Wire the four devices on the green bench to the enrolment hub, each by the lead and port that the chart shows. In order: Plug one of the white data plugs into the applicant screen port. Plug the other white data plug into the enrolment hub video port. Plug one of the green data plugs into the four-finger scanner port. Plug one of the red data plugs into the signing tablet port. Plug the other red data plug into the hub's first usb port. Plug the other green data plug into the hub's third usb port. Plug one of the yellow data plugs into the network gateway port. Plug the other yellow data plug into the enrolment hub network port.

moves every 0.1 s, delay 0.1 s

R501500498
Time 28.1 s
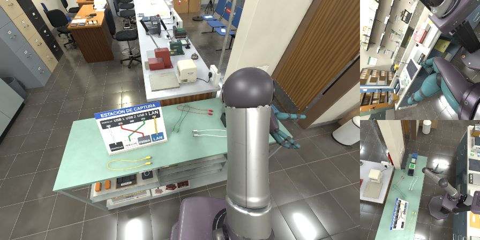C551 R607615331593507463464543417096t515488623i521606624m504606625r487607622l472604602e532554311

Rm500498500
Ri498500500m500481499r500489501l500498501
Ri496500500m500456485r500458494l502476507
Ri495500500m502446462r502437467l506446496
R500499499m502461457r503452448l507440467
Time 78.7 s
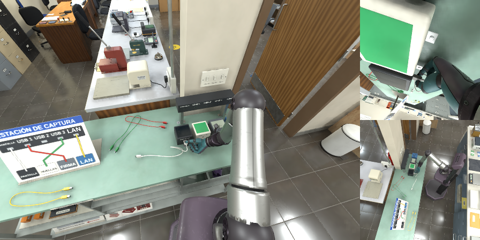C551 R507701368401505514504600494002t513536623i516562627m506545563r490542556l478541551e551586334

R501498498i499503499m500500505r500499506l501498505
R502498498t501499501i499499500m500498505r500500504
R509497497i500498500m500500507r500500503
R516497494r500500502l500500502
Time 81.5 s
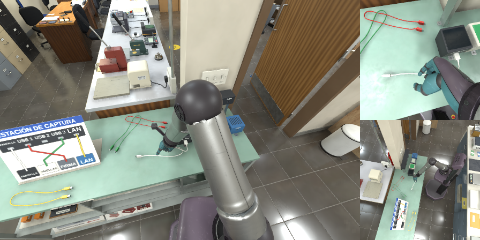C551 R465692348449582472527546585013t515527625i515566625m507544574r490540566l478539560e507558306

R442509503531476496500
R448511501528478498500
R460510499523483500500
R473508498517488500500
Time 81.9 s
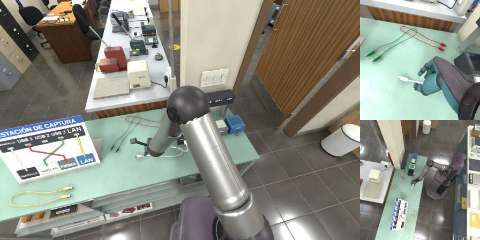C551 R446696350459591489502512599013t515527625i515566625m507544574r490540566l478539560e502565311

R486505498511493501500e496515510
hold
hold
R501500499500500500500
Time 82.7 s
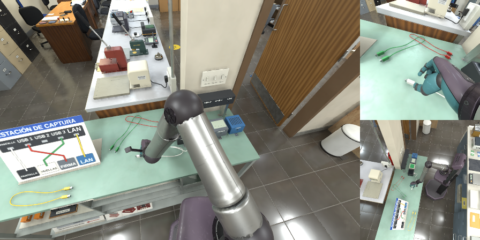C551 R441698350460591497493500600013t515527625i515566625m507544574r490540566l478539560e500571315

R498518497500502500500
R495523496
R494521496
R495518497
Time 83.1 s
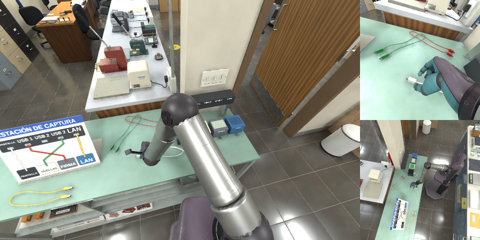C551 R439703349460591497495500600013t515527625i515566625m507544574r490540566l478539560e498575316

R496515498
R497510499
hold
hold
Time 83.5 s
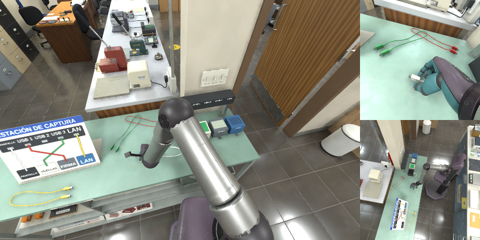C551 R438708349460592497495500600013t515527625i515566625m507544574r490540566l478539560e495580318

hold
R500499499501501501500t500506500i500496500
R499499499
R499499498t500506500i500495500
Rt500505500i500495500
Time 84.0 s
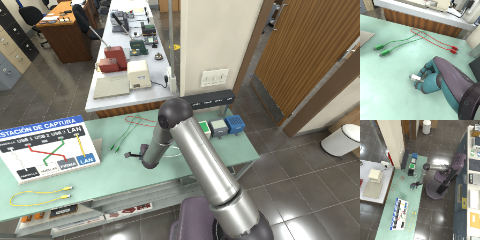C551 R437708349459591499496500600005t515533625i515562625m507544574r490540566l478539560e495581318

Rt500505500i501495500
R501499499t500505500i501495500
Rt500505498i501495498
Rt501515494i502486494m500500497r500500498l501501498
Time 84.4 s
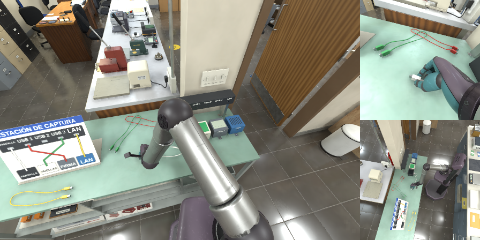C551 R437708349459591499496500600000t515536625i516559626m507544574r490540566l478539560e495581318

Rt503524489i504477489r500500497
Rt504526488i505475488m500500497r500500497l501501497
Rt503525489m500500497r500500497
Rm500500497r500500497l500500498
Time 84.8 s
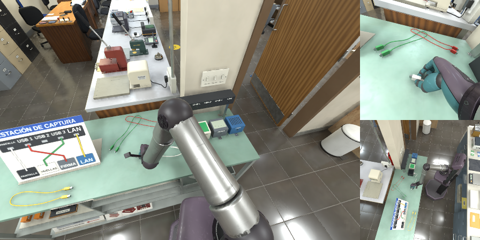C551 R437708349459591499496500600000t515538624i516558625m507544571r490540563l479540557e495581318

Rm500500497r500500497l500500498
Rm500500497r500500497l500500498
hold
Rt504525489m500500497r500501497l500501498
R502493499
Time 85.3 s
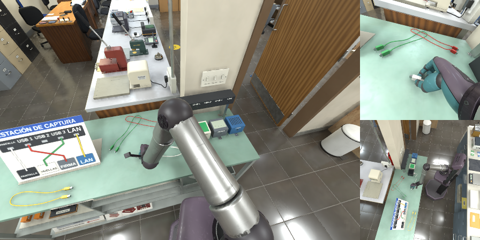C551 R437708349459591499496500600000t515538624i516558625m507544567r490540559l479540554e495581318

R503481499m500500497l500501498
R508470502496503503500
R517463505491507507500m500501498r499501499l500501499
R528459509484513511500
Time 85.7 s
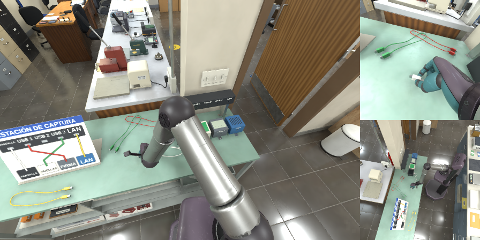C551 R438704349458591498496500600000t515538624i516558625m507544564r490541557l478541552e497577316

R540457510479517515500
R548457509475520517500
R555459507474521518500
R559462506474522518500
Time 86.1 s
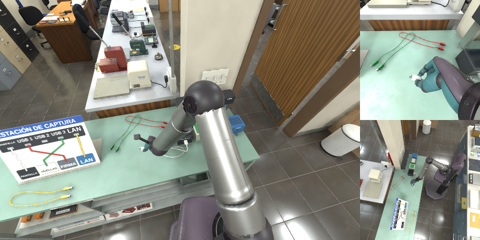C551 R449690352444582488512523597000t515538624i516558625m507545563r490542556l478542551e516565317

R563465505474522519500
R564469506474521519500
R565473508473521519500
R564477512473521519500
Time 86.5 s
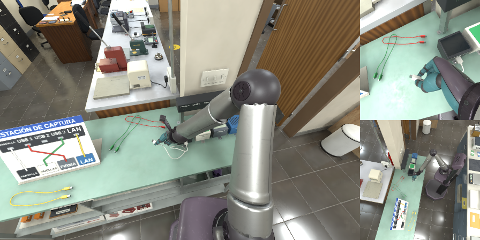C551 R468677354424563483528555579000t515538624i516558625m507545563r490542556l478542551e543557315

R563481516473521519500
R560485521474522519500
R557489527474522519500
R552493534474522519500
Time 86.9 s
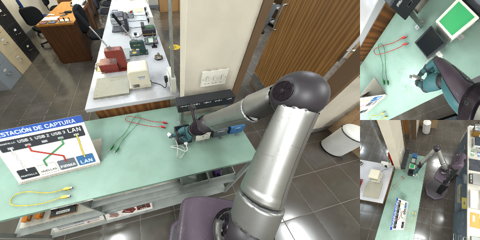C551 R488669360409540488529582550000t515538624i516558625m507545563r490542556l478542551e561555310

R546497542474521519500
R538501550475520518500
R530504557476519517500
R520506556480516514500
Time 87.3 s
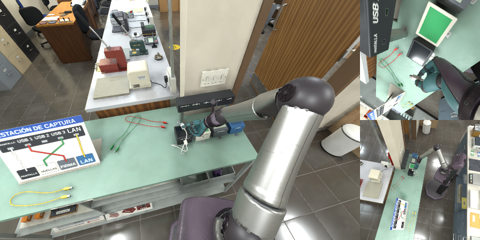C551 R504667375402518504518597515000t515538624i516558625m507545563r490542556l478542551e567561314

R510505550486512510500
R502504540492507506500
R497503532497504503500
R496502523
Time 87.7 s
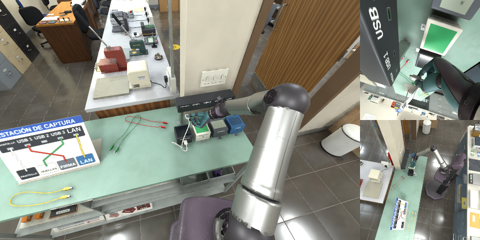C551 R509668393402507517506600494000t515538624i516558625m507545563r490542556l478542551e567572323

hold
hold
R500499500
hold
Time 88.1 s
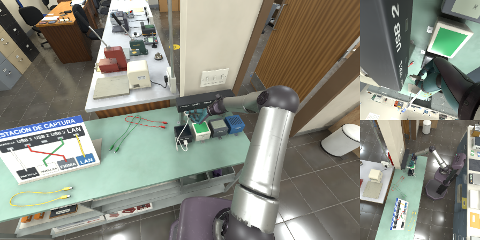C551 R507669399402506518504600493000t515538624i516558625m507545563r490542556l478542551e566576326

hold
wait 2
R499499502500498502500
R498500506499496504500
R498500508
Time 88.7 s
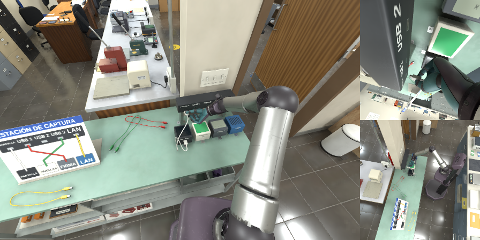C551 R507669400402505517503600493000t515538624i516558625m507545563r490542556l478542551e566576326

R499501506
R499500504
R499499502
R500499502
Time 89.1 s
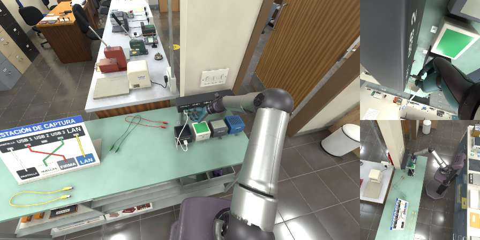C551 R506669402401502515501600492000t515538624i516558625m507545563r490542556l478542551e565580328

hold
R501499501
R501498501t506525489r500501500
R501498501
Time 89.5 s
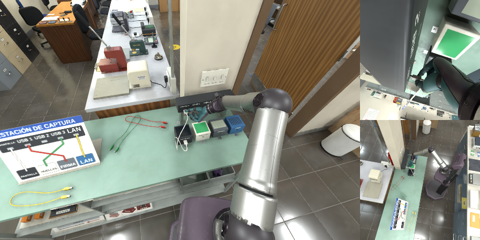C551 R506669403401502515501600492000t515538624i516558625m507545563r490542556l478542551e565581329

R501498502
R499498503
R498499504
hold
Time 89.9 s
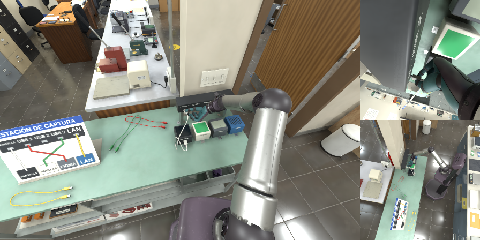C551 R506669403401502514501600492000t515538624i516558625m507545563r490543556l478542551e565581329

hold
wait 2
R499498503t507530485i506470484
R498498504t507531484i507469483
R498497507
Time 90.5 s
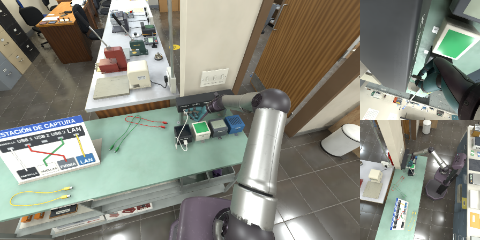C551 R506669404401502514501600492000t515538624i516558625m507545563r490543556l478542551e564581330

R497496509
R497496510i507468483
R496495511
hold
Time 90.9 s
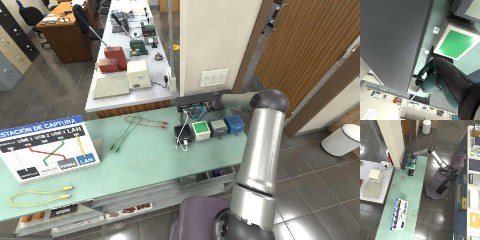C551 R506669406401503514501600491000t514539623i516558625m507545563r490543556l478542551e564582331

Rt506530485
R498496507
hold
hold
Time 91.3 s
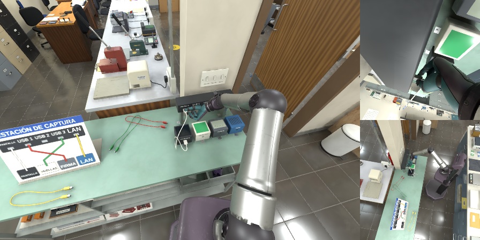C551 R505669406401503514502600491000t512540623i516559625m507545563r490543556l478542551e563583331

hold
R499496502t504516494i503482493
R500496499t501500500i500499500
R500496496t500498500i500502500
R501497493t501495500i500503499
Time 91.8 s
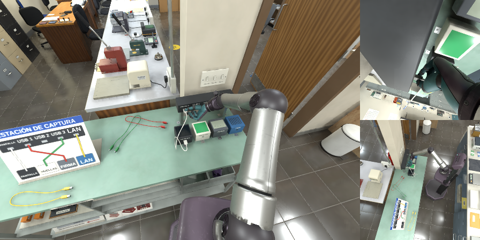C551 R506668406401503515501600491000t511539623i515563626m507545563r490543556l478542551e564582330

R501497492t501492500i500503499m500500502r500499502l500499501
R501497494t502493501m500498506r500499504l501498505
Rt502495501m500499504l500499503
R502498498t502497501m499499506r500499506l501498503
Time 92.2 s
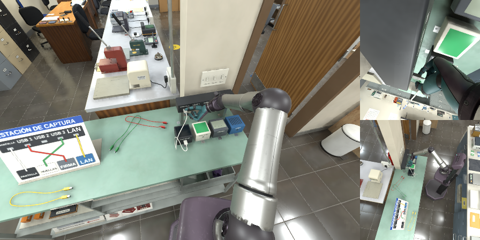C551 R506668404401502515501600492008t513532623i515566625m507544567r490542559l478540554e564580329

R508498497m499500505l501498503
R516497494m500500505r500499505l501499504
R522495490m500500502r500500502
R524494486i500498500m500500502r500500501
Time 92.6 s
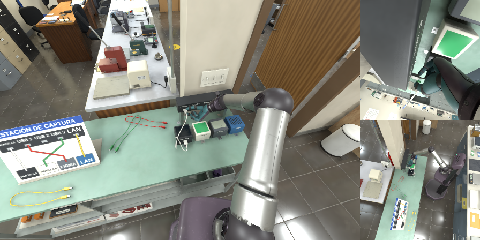C551 R509667403401502515501600492011t514530624i515568626m506543572r490540565l479539558e565580328

R521493485t501500500i500497499m500500502l500500501
R515494485i500497500
R509496490i500498500
hold
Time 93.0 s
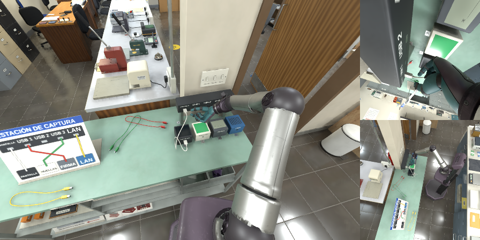C551 R515665399401502515501600492009t515530624i515564625m506543574r490540566l478539559e569577325

hold
hold
R496498486505495500500t500498500i500502500
R492498471510490500500
R484497454517483500500
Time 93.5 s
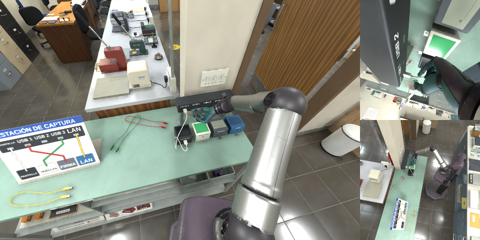C551 R516665397401502514501600493009t515530624i515564625m506543574r490540566l478539559e570576324

R476498444523479501500
R467500443527475501500
R459503447528473501500
R451506456529471500500
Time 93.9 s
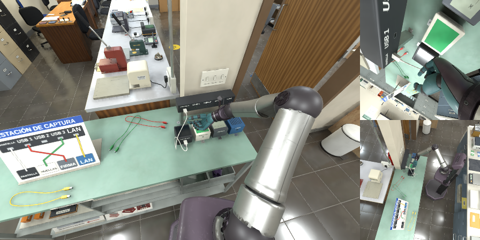C551 R508665380400501492499599517012t515528624i515566625m506544574r490540566l478539559e574571319

R445509464529471500500
R439511472530471500500
R435513479529472501500
R431515486530472501500
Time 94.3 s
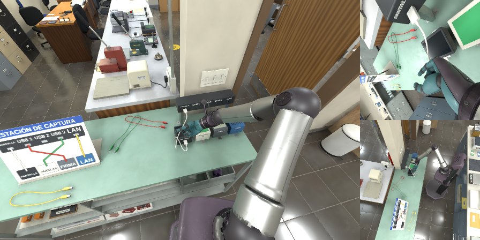C551 R491668366409508460487587547012t515528624i515566625m506544574r490540566l478539560e574574321

R429517492529472501500
R426518498530472501500
R425519502529472500500
R424520505530472500500
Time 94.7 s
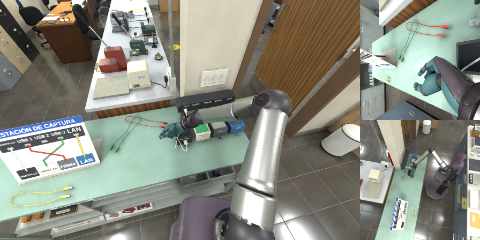C551 R468674361426525437466567567012t515528624i515566625m506544574r490540566l478539560e563583331

R424520506530473501500
R424521508530473501500
R426521509529473501500
R429521509529472500500
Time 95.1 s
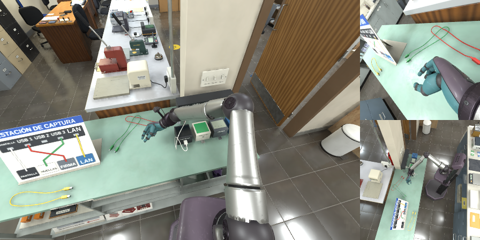C551 R443682363449548429442541570012t515528624i515566625m506544574r490540566l478539560e543594338

R432520508530472501500
R436519506530473501500
R440518503530473501500
R448516500528474501500
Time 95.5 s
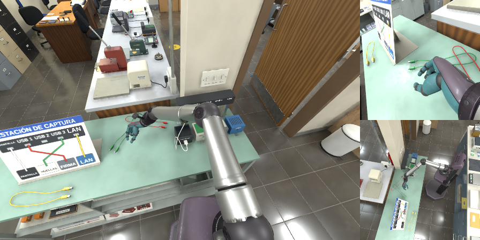C551 R420691366471571436420518557012t515528624i515566625m506544574r490540566l478539560e520606338

R456513497526476501500
R467510496521481501500
R478506496516486501500
R488503497510492500500
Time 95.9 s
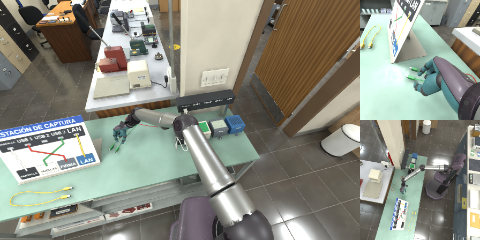C551 R404697366486588455406503534012t515528624i515566625m506544574r490540566l478539560e502616333

hold
hold
hold
hold
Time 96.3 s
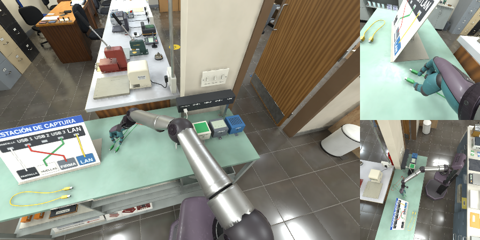C551 R401698366489592462404500527012t515528624i515566625m506544574r490540566l478539560e498618331

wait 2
R500508495499502501500
R498517492499504501500
R497523490499505501500
R497521490
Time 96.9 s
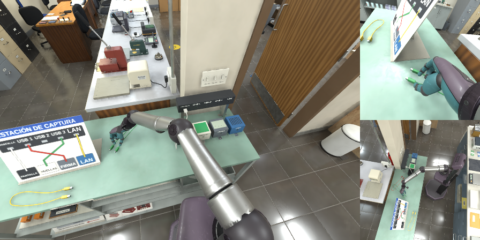C551 R400701365488591461405500530012t515528624i515566625m506544574r490540566l478539560e499619331

R498519491500502500500
R499515492
R500510495
hold
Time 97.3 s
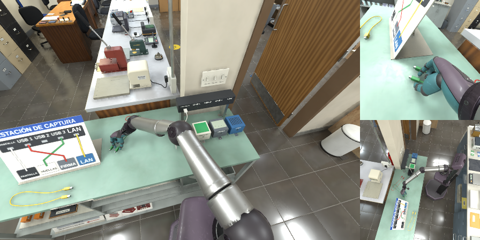C551 R399708362487591461405500532012t515528624i515566625m506544574r490540566l478539560e498622331

hold
hold
Rt500504500i500496500
hold
Rt500504500i500495500
